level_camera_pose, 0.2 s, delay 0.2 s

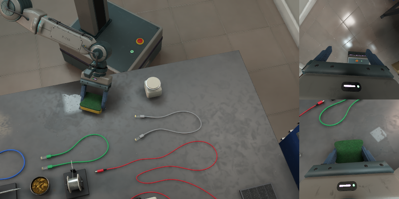R -200 1210 599, -19 74 -64, -96 0 28, 74. L 532 1108 1159, 0 100 0, -52 0 -85, 110. Camera 1230, 2 89 45, 100 -2 0
R450802400481574436404500528074 L633777540500600500448500415110

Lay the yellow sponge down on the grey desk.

R451799400481574436404500528072
